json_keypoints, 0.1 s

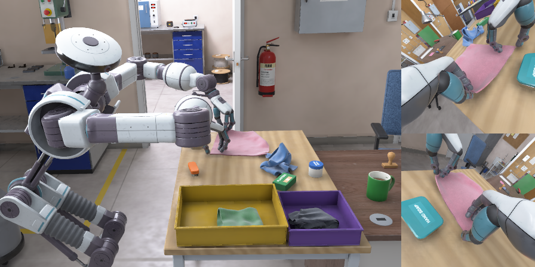R 632 162 25, 3 1 -100, 93 36 3, 42, tips 21 27 153, 30 89 155, 6 89 154. L 686 373 41, 3 -2 -100, -78 62 -4, 0, tips 21 -45 154, 30 -65 155, 6 -64 154. Base. Camera 621 -1490 757, -3 93 -37, 100 2 -3
{"right": {"points": [628.6, 160.2, 144.9, 603.1, 150.5, 24.0, 660.6, 172.9, 25.9], "thumb": [20.9, 26.9, 153.2], "index": [29.7, 89.3, 154.5], "middle": [5.8, 88.9, 154.3]}, "left": {"points": [682.6, 375.8, 161.3, 677.9, 379.3, 41.0, 693.6, 366.9, 41.7], "thumb": [21.3, -45.0, 154.0], "index": [29.8, -65.2, 155.0], "middle": [5.8, -64.1, 154.0]}, "base": [0.0, 0.0, 0.000]}

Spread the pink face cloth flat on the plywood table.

{"right": {"points": [628.6, 160.2, 141.2, 603.1, 150.6, 20.3, 660.5, 172.9, 22.2], "thumb": [21.0, 26.7, 153.2], "index": [29.7, 88.8, 154.5], "middle": [5.8, 89.0, 154.3]}, "left": {"points": [682.4, 375.9, 161.4, 677.8, 379.3, 41.1, 693.5, 366.9, 41.8], "thumb": [24.6, -77.1, 141.2], "index": [28.8, -45.1, 145.8], "middle": [6.5, -56.2, 150.0]}, "base": [-0.1, 0.0, 0.000]}
